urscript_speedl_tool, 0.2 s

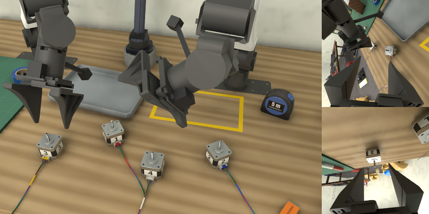R -233 438 476, -16 77 -62, 97 2 -24, 68. L -49 350 477, -81 59 7, 59 78 21, 75. Camera 509, 0 64 77, 100 0 0

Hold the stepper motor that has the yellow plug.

speedl(in_tool([0.016, -0.012, 0.092, -0.02, 0.03, 0.04]), a=5) # right
rq_move(24) # right
speedl(in_tool([0.000, 0.000, 0.000, 0.00, 0.00, 0.00]), a=5) # left
rq_move(0) # left
